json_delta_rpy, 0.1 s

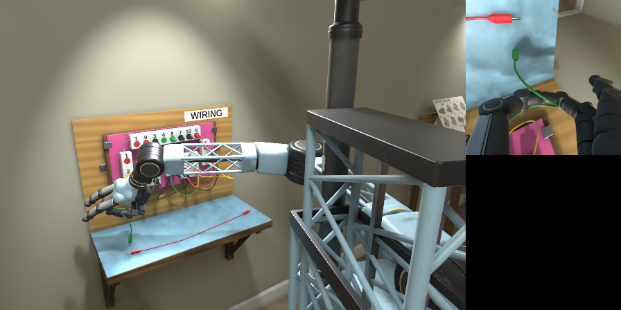R -614 643 846, -50 37 -78, -86 -28 42, 0, tips 0 -12 157, 30 94 176, 0 5 159, -30 95 176. Base. Camera -368 -366 1342, 14 95 -29, 99 -15 -1

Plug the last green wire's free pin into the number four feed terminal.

{"arm": {"position": {"x": 8.9, "y": -1.3, "z": -0.8}, "rotation": {"roll": 0.6, "pitch": -1.0, "yaw": -0.3}}}
